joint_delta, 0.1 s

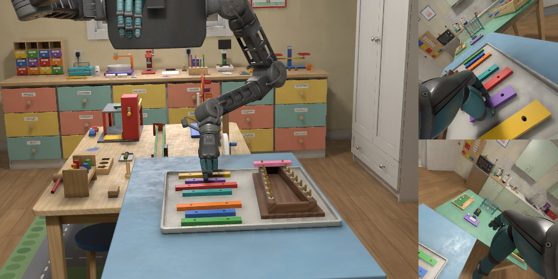R joints 90 20 -71 86 56 -91 60, 625 -28 498, 0 0 -100, 100 0 0, 96, tips 15 -12 123, 21 106 124, 4 106 125, -13 107 122. L joints -26 31 -36 121 -23 -56 54, 286 141 23, 1 0 -100, -100 4 -1, 10, tips 15 -30 124, 15 -66 126, 7 -44 68, -10 -40 60. Torso joints 455. Camera 1924 67 555, -97 5 -24, 6 100 -2

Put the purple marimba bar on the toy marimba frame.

L498506503514508490494490t501488497i502514496m500500497r500500498
